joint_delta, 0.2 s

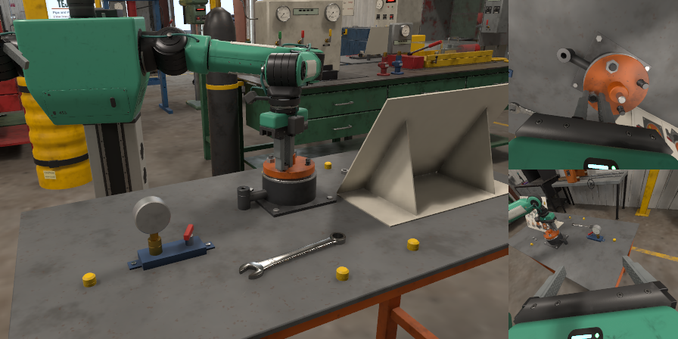R joints 69 48 -39 141 -102 73 34, 444 -82 336, 47 71 -53, 82 -58 -4, 110. L joints 47 80 -44 106 -95 94 -119, 494 520 106, 1 -1 -100, -63 78 -1, 18. Torso joints 649. Base. Camera 1394 374 426, -94 8 -35, 9 100 -2

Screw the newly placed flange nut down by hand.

L500501499501497500217495 B500500500
